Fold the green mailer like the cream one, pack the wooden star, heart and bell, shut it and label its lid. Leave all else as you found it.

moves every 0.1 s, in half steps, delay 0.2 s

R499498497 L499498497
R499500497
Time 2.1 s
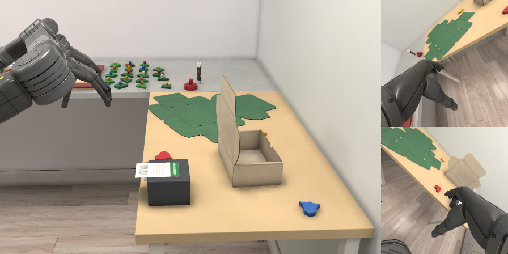C523 R425609549500600500597500524096t515488623i521606624m504606625r487607622l472604602e424563466 L401626646500600500403500476096t515512623i521394624m504394625r487393622l472396602e309614647

Re499496502 L499500497e498498499
R499500497e497492501 Le495494496
Re496486501 Le491488495
Re496484501 L499498497e489484494
R499502497e496482501 Le489480494
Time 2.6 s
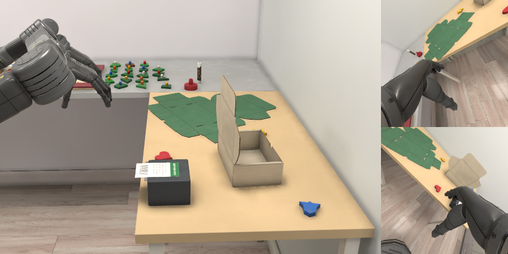C523 R425609549500600500597501524096t515488623i521606624m504606625r487607622l472604602e423563466 L401626646500600500403500476096t515512623i521394624m504394625r487393622l472396602e309614647

Re494478500 Le487478494
Re494476500 Le488476492
Re493474502 Le486474491
Re493472502 Le486472491
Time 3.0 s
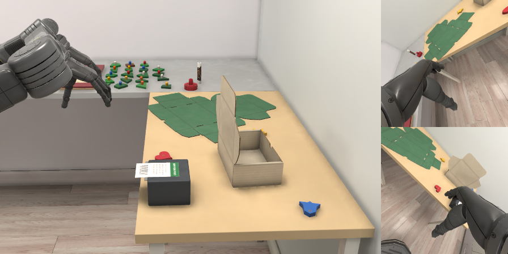C523 R425609549500600500597501524096t515488623i521606624m504606625r487607622l472604602e422558466 L401626646500600500403500476096t515512623i521394624m504394625r487393622l472396602e306609646

Re493474502 Le488474492
Re495476503 Le490476493
Re495478503 Le490478491
R499498497e494474504 Le490476491
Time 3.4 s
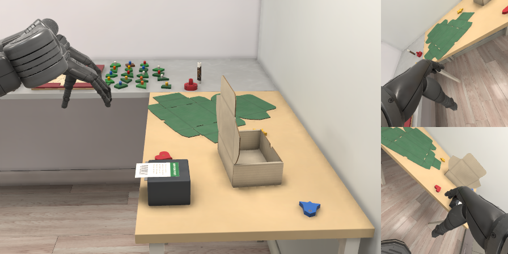C523 R425609549500600500597500524096t515488623i521606624m504606625r487607622l472604602e421553466 L401626645500600500403500476096t515512623i521394624m504394625r487393622l472396602e304603644

Re494474504 L499496497e490476491
R499498497e494476504 Le490476491
Re496476505 Le493476489
R499496497e496478505 L501496498e494480492
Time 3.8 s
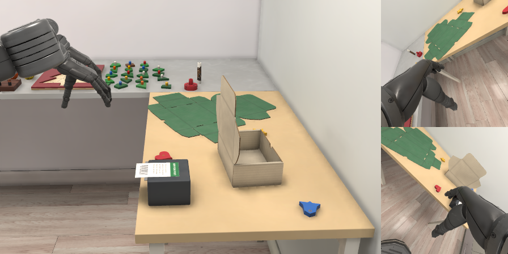C523 R425609549500600500597500524096t515488623i521606624m504606625r487607622l472604602e420548466 L401626646500600500403500476096t515512623i521394624m504394625r487393622l472396602e302598642

Re497484503 Le496486494
hold
Re499494502 Le497496497
hold
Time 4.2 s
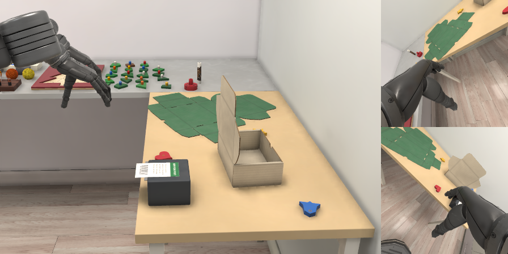C523 R424609549500600500597501524096t515488623i521606624m504606625r487607622l472604602e420545466 L401626646500600500403500476096t515512623i521394624m504394625r487393622l472396602e302596641

hold
hold
hold
hold
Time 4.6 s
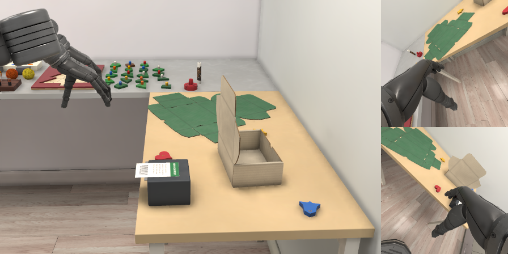C523 R424609549500600500597500524096t515488623i521606624m504606625r487607622l472604602e419545466 L401626646500600500403500476096t515512623i521394624m504394625r487393622l472396602e301595641

hold
R496498499501500503500
R489504503506502508500
R479510508512506516500 L499496497
R468516515517510526500e504518499
R457518522520514536500e506520496
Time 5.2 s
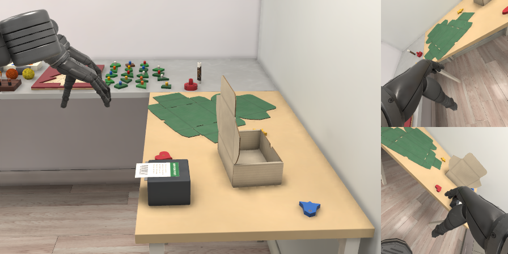C523 R424609549498600501597502524096t515488623i521606624m504606625r487607622l472604602e420545466 L401626646500600500403500476096t515512623i521394624m504394625r487393622l472396602e301595641

R447520527525518546500e508530496
R437518532530524556500e509540490
R429510538534528565500e509548490
R423502543535534574500e509556490
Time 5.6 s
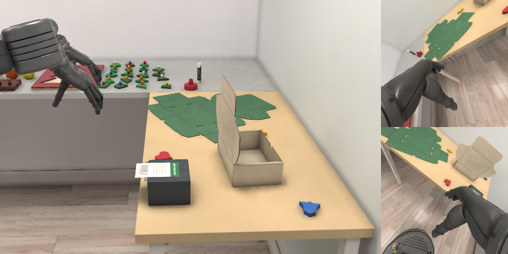C523 R414613554473595517596525516096t515488623i521606624m504606625r487607622l472604602e421552465 L401626646500600500403500476096t515512623i521394624m504394625r487393622l472396602e301595641

R421488548536540583500e508562488
R427470552535548593500e506564483
R437452553534554603500e503570484
R452438552533560614500e500576479
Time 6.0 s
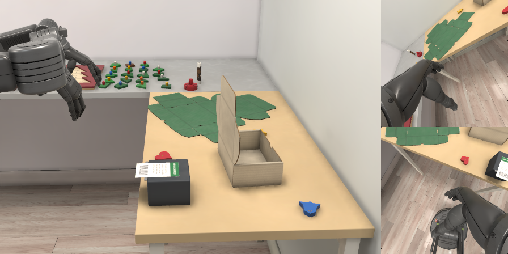C523 R398612564440565546575566505096t515488623i521606624m504606625r487607622l472604602e423563462 L401626646500600500403500476096t515512623i521394624m504394625r487393622l472396602e301595641

R473422550530566623500e497584476
R502412545525566632500e493580477
R528410536520566641500e487586475
R547418524514562645500e483584474
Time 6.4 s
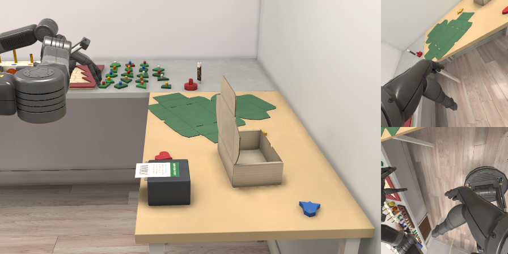C523 R390597576440504580511599504096t515488623i521606624m504606625r487607622l472604602e423577458 L401626646500600500403500476096t515512623i521394624m504394625r487393622l472396602e301595641

R558430510509554650500e481580475
R561444501503546654500
R559458494501536654500
R561472488498532655500
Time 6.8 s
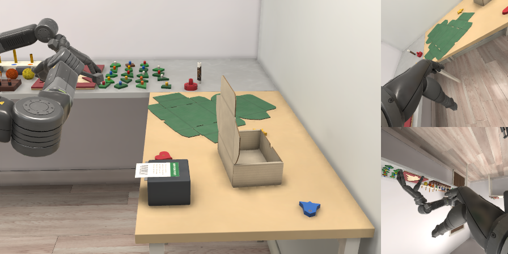C523 R399583581487465593437575520096t515488623i521606624m504606625r487607622l472604602e420588454 L401626646500600500403500476096t515512623i521394624m504394625r487393622l472396602e301595641

R569484480499532653500
R583490470502536645500
R595494459501542626500
R598500450501546608500e490514474
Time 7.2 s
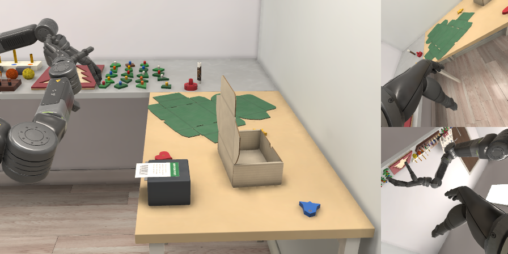C523 R414578580541482590409490539096t515488623i521606624m504606625r487607622l472604602e416600450 L401626646500600500403500476096t515512623i521394624m504394625r487393622l472396602e301595641

R592506443498546592500e493506477
R580518435496548583500e491508476
R567526429494546578500e495500477
R554534423493546573500e495500475
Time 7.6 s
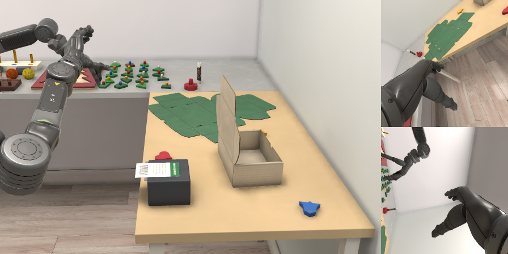C523 R433580571563523574454435560096t515488623i521606624m504606625r487607622l472604602e414603445 L401626645500600500403500476096t515512623i521394624m504394625r487393622l472396602e301595641

R540542421491544573500
R526548418491542568500
R514550416489540566500
R502550415487538561500
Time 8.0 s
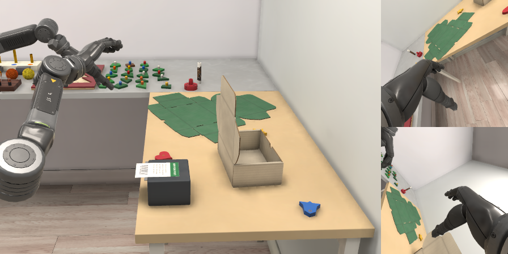C523 R444589555559562551515429569096t515488623i521606624m504606625r487607622l472604602e413603439 L401626645500600500403500476096t515512623i521394624m504394625r487393622l472396602e301595641

R492548415486538556500
R485546417483536551500
R480542420483534547500
R475536422482530543500
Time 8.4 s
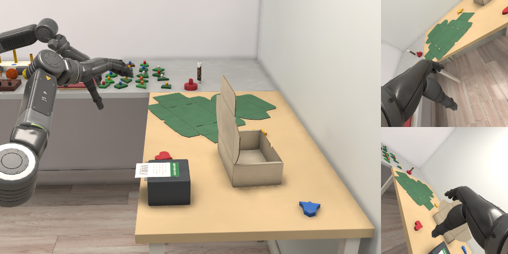C523 R444599539540586532557449565096t515488623i521606624m504606625r487607622l472604602e411603434 L401626645500600500403500476096t515512623i521394624m504394625r487393622l472396602e301595641

R471532426484528537500
R470526431483526532500
R470522436483524528500
R472516443484520524500
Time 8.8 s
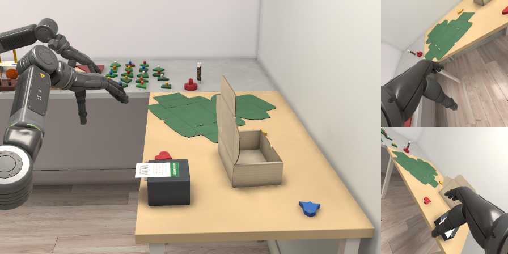C523 R439606526522596518577471557096t515488623i521606624m504606625r487607622l472604602e411602431 L401626646500600500403500476096t515512623i521394624m504394625r487393622l472396602e301595641

R475514448485516520500
R479510455488514517500
R483508463489512513500
R486506472493510510500
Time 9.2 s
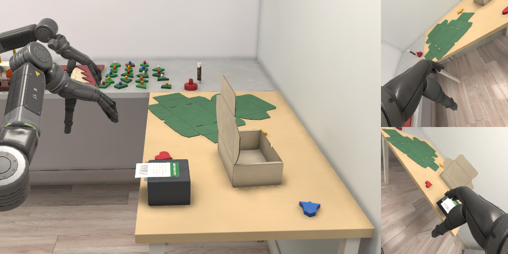C523 R432611513506600505588492546096t515488623i521606624m504606625r487607622l472604602e410601428 L401626646500600500403500476096t515512623i521394624m504394625r487393622l472396602e301595641

R489502482494506506500
R495500490
hold
hold
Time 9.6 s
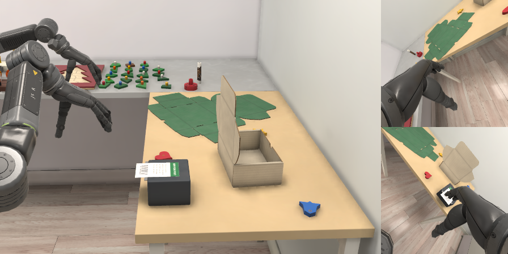C523 R430612508500600501591499541096t515488623i521606624m504606625r487607622l472604602e410600428 L401626645500600500403500476096t515512623i521394624m504394625r487393622l472396602e301595641

hold
hold
R499498496
hold
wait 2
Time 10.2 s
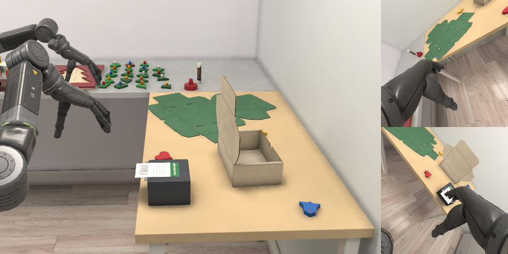C523 R430612508500600500591500541096t515488623i521606624m504606625r487607622l472604602e410600427 L401626645500600500403500476096t515512623i521394624m504394625r487393622l472396602e301595641

hold
Ri501500500r500495501
Rm501500500r500472499l501485506
Ri502500500m502500500r501440477l505454502
Rr502443452l507438477
Rr505469449l506455454
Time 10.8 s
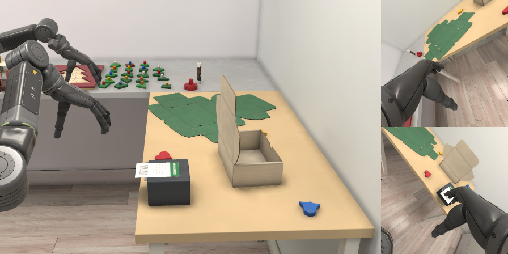C523 R430612508500600500591500541096t515488623i522606624m505606625r487586622l473594607e410600427 L401626645500600500403500476096t515512623i521394624m504394625r487393622l472396602e301595641

Rr502494470l504484459
Rr500500490l501499482
Rr500500497
Rl501501497
